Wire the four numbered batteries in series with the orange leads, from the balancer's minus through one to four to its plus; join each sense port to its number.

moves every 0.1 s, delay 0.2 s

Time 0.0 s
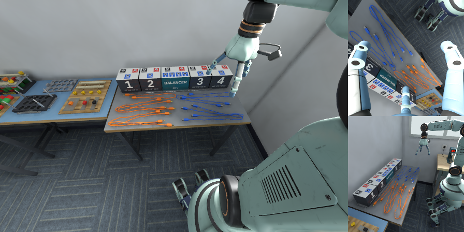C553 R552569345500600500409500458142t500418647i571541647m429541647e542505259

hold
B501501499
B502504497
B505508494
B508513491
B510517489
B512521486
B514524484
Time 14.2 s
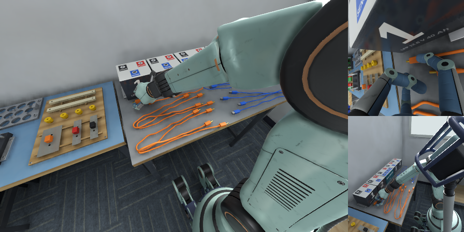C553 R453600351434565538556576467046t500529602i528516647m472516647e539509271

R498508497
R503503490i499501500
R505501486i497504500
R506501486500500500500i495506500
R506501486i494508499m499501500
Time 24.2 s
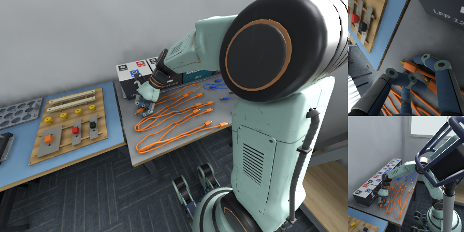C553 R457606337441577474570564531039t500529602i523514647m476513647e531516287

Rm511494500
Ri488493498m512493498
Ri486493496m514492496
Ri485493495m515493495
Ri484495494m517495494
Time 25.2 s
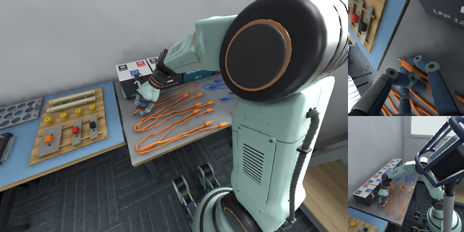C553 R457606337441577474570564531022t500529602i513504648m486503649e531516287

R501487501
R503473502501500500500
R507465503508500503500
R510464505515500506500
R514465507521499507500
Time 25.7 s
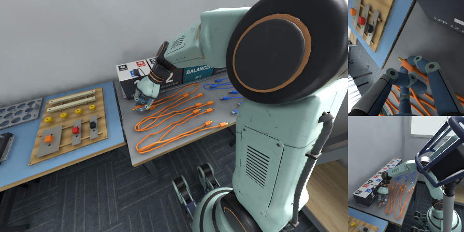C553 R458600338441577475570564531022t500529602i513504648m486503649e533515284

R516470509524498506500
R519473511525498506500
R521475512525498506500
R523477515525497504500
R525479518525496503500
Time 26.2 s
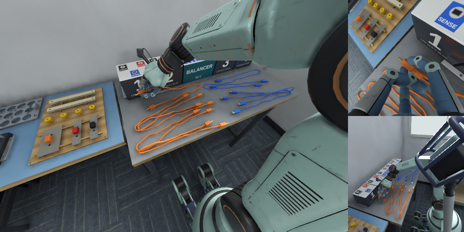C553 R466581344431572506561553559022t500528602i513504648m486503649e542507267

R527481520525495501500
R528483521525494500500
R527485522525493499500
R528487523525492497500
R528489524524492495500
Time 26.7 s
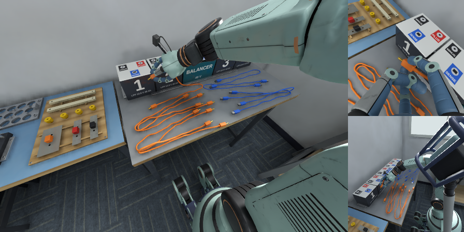C553 R480570355426560530552522583022t500529602i513504648m486503649e545505256

R528490526524491494500
R527491528523490493500
R527492529522490491500
R527494530521490489500
R526495531520489487500
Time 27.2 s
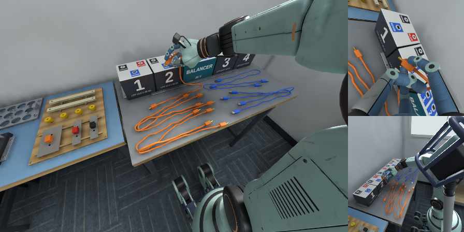C553 R496563370425550542536478591022t500529602i513505649m486502649e543506259

R524497533519489486500
R521498533519490485500
R519499533518491483500
R517499534517491482500
R513501535516492481500
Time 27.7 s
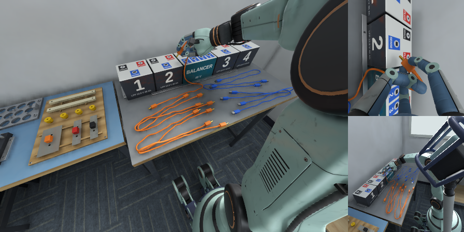C553 R508562387429553546508440580022t500529602i512507649m486501649e543509272

R509502536515493481500
R504503537513494483500
R500505539510495486500
R495506535506498492500
R493505526
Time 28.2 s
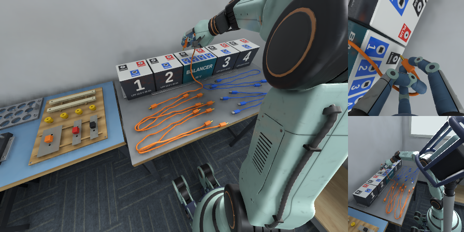C553 R514563408441561552474424560022t500529602i512507649m486500648e545514286

R495502514
hold
R500500500
hold
hold
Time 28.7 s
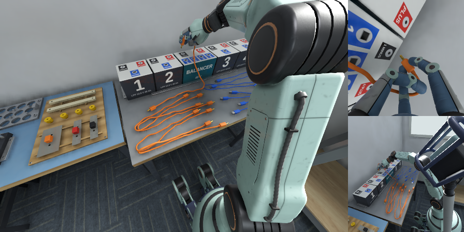C553 R512565417443562554470423557022t500529602i512508649m486500648e545519296

hold
hold
hold
R501501499502500497500
R501503499504499495500
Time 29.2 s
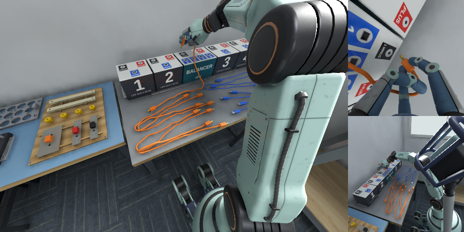C553 R512565417443562554470423557022t500529602i512508649m486500648e545519296

R500505499506499492500
R501507499508500490500
R500506498509500490500
R501506498508500490500
R501505499506500492500
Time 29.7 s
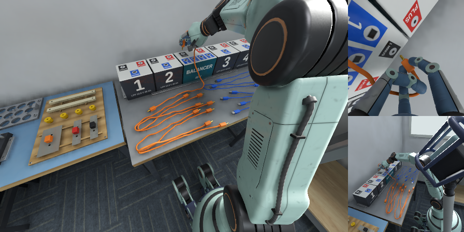C553 R512567416451563560460422548022t500529602i512508649m486500648e544517293

R500503499504500494500
R500502499
R500501499501500499500
hold
hold
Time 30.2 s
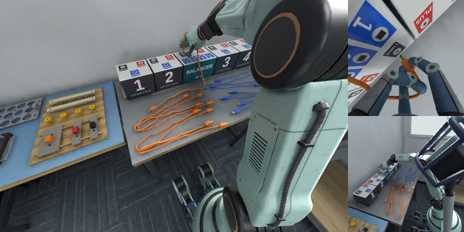C553 R513569416457562566452423542022t500529602i512508649m486500648e542515289

R500504501500500501500
R500508501
R501509501
R500508500
R500506500
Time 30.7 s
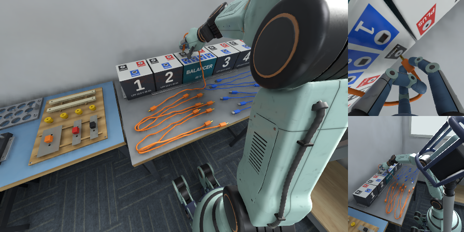C553 R513571416457562566452423541022t500529602i512508649m486500648e542516289

R500505500
hold
hold
hold
R500496500
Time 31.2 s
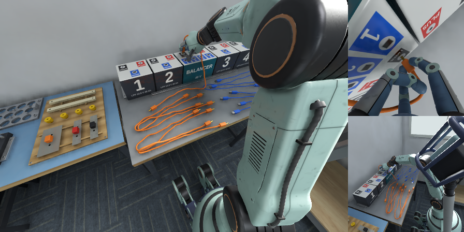C553 R513574416457562566452422541022t500529602i512508649m487500648e542516290

R500491500
R500492500
hold
hold
hold
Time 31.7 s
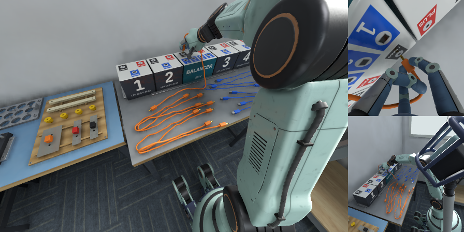C553 R513571416457562566452423541022t500529602i512508649m487500648e542516289

R499501502501500499500
R498503504502500498500
R499505503
R500507501
R500506500
R499506500
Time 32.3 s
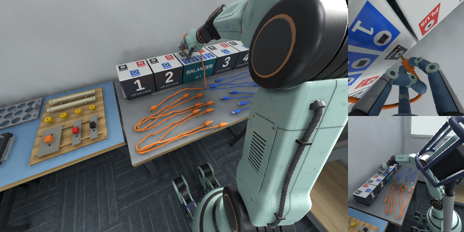C553 R512572417458561567451423540022t500529602i512508649m487500648e542516290

hold
hold
hold
hold
R499500501
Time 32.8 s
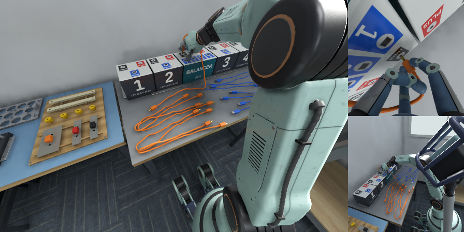C553 R512573417458561567451422539022t500528602i511510649m486501649e542516290

R499497501
R500497501
hold
R500499500
hold
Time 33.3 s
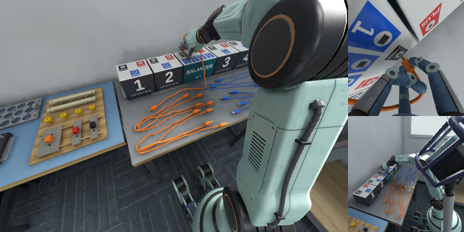C553 R512572417458561567451423540022t500529602i512508649m487500648e542516290

hold
R501499498501500500500
R501500496502500500500
R501502497
R500505499
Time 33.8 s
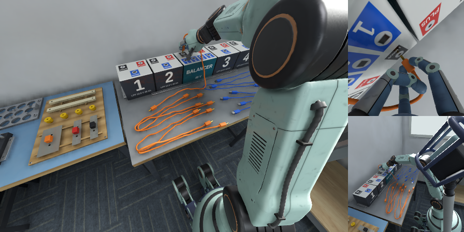C553 R512572417458561568451422539022t500529602i512508649m487500648e542516289

R500506500
R500505500
hold
hold
R499504501
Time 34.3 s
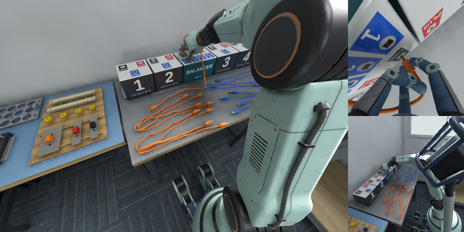C553 R513573416458560568451422538022t500529602i512509649m487501648e542515289

hold
hold
R499500501
R499496502
hold
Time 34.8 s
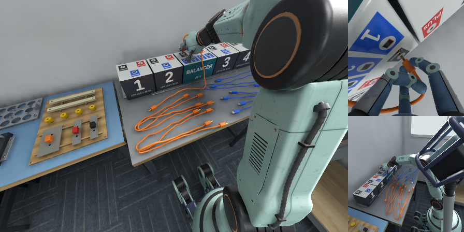C553 R513573416458560568451422538022t500529602i512509649m487501648e542515289

R500498501
hold
hold
R501499498
R501498496499500500500
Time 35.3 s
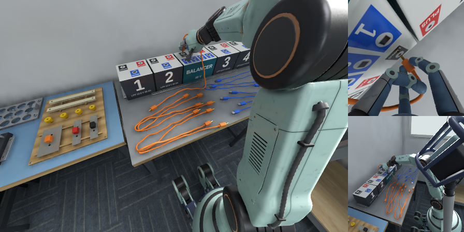C553 R512572417458560568451422539022t500529602i513508649m487500648e542515289

R501501497
R500504500499500500500
R500506501
R500505500
hold
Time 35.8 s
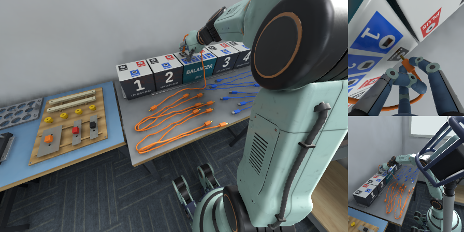C553 R513573416458561567451423540022t500529602i513508649m487500648e542515288

hold
hold
R500505500
R500509500
R499511500
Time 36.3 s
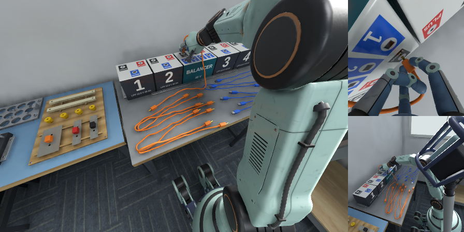C553 R513574416458561567451422540022t500528602i512509649m487500648e542515289

R499512501
R499510502
R499507501
hold
hold
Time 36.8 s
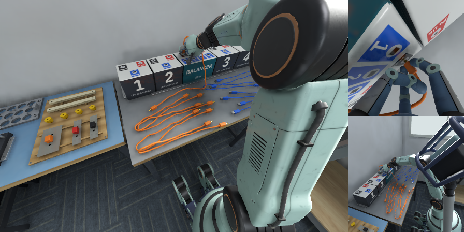C553 R513577416458560568451422539023t500529602i511512649m486502649e542516289

R498505501497505502500
R498504501495512504500
R497504501494515505500
R497504501494515506500
R497504501494515506500
R497503501495514506500
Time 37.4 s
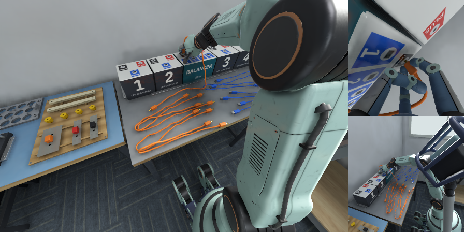C553 R513577416463562570459422547023t500529602i512511649m486503649e541515288

R498503501496509504500
hold
hold
R499504501
Ri504502500m495504500
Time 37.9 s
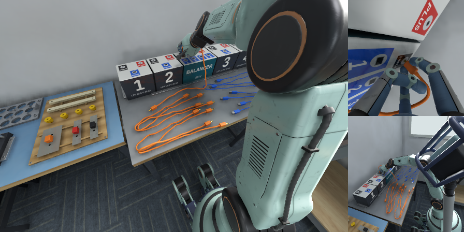C553 R512577416473564572478424561023t500529602i513509649m487503649e540515287

Ri511506500m491505499
Ri510505499m491505499
Ri511506499m490506499
Ri504501499m494506500
Ri501499499m498504500
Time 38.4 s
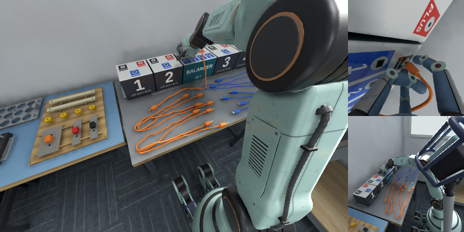C553 R512578416473565571478424561035t500529602i521514649m479507648e540515287

Rm501503500
Ri499498499m502501499
Ri499499499
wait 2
R499497501497500499500m500501500
R499493502493500498500
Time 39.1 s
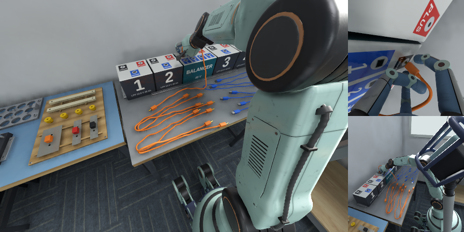C553 R512578416473565571478424561038t500528602i523513647m477512647e540515287

R499491503490501496500
R499489503488501496500
R499488504487501496500
R500488504487502495500
R499488504488502495500
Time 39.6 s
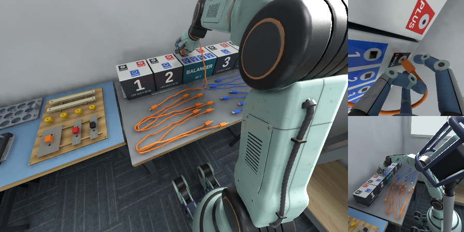C553 R512574417477575562475434571038t500529602i523513647m477513647e539518292

R499488504488501496500
R499491504490501496500
R500494503492501497500
R500495500
hold
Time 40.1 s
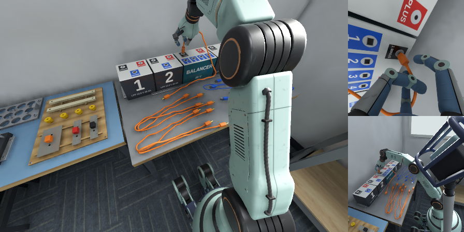C553 R511569418486589544472454584037t500529602i523513647m478512647e537528306

hold
hold
R500500501i491495500m509495500
Ri487493501m513493501
Ri487492500m513493500
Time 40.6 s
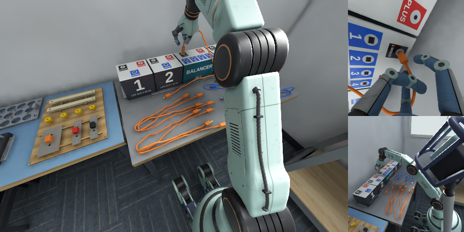C553 R512568418487590541472457586037t500529602i523513647m479512646e536531309

Ri490494499
hold
hold
hold
hold
hold
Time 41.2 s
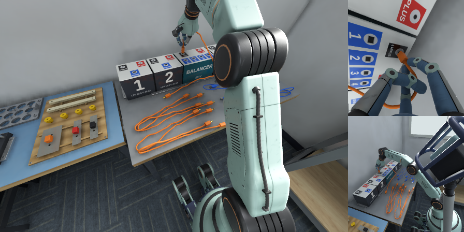C553 R511568418487590541472457586018t500528602i510506648m491504647e536531309

hold
hold
R500505500
R500509500
R500512500i495497498m504499499
R500515500i492496496m506498498
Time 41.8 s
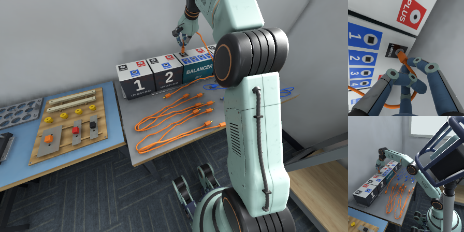C553 R511568418487590541472457586018t500529602i510506648m491504647e536531309

R500517500i490494496m508496497
R500519501i488490493m510493495
Ri486488492m512491494
R499516502i484485490m514488492
hold
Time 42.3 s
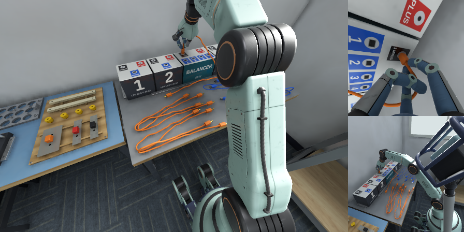C553 R512571418487590543472455585019t500529602i509507648m491507648e537529308

hold
R500510501
R500505501
R500499501
R500495499
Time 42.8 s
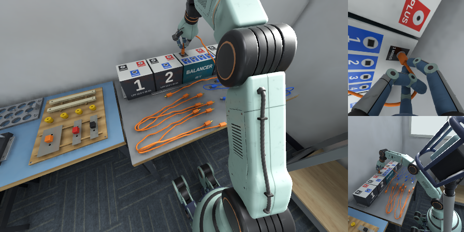C553 R511571418487589543472455585018t500529602i509506648m490505648e537529307

R501496499i497502498m504502498
R501497498i495506497m506505497
Ri493508496m508508496
Ri491507495m509507495
Ri490503494m510504494
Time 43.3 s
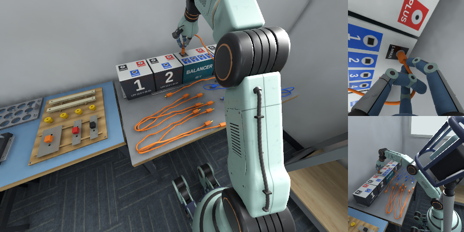C553 R512569418487590541472457586016t500529602i509505647m491505647e536531309

Ri491498496m511500494
Ri500498499m508500495
Ri509502500m494509497
Ri509502500m490510498
Rm489505501
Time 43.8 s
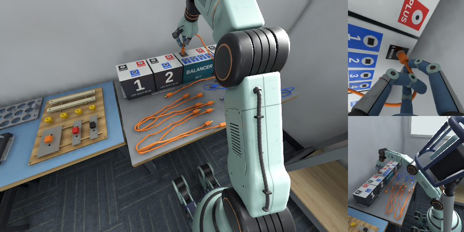C553 R512570418487590541472457586018t500529602i508508646m492508646e536531309

Ri504501501m493499503
hold
Rm498498501
Ri501500500m499499501
hold
hold
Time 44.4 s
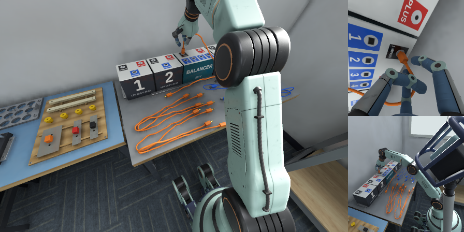C553 R512569418487590541472457586030t500529602i517510647m482511646e536531309

R500487498
R501472496
R502460491
R502455485499501500500
R502459479497505503500
R502471477494510506500
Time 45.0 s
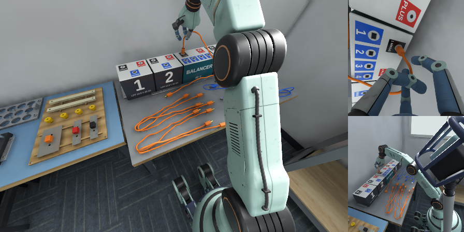C553 R512559416487590541472457586030t500528602i518510647m482509647e537532310

R502482475491514509500
R501492475488518511500
R501500473488519512500
R501506474488519512500
R502509473488519512500
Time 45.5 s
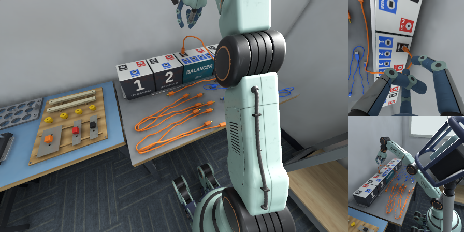C553 R513544405484593534492465593031t500529602i518510647m482510647e538532311

R501513476488519512500
R500514477488519512500
R500515478488519512500
R500517479489519512500
R500518480489519512500
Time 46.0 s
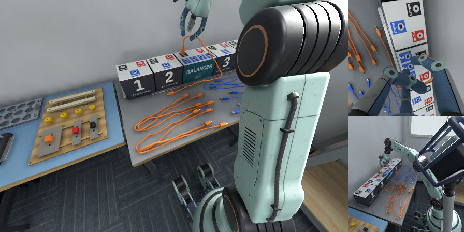C553 R513549389471594519535492593031t500529602i518510647m482510647e541519296

R500519481488519512500
R500520482488519512500
R499521482489519512500
R499521482489519512500
R499522483488519512500
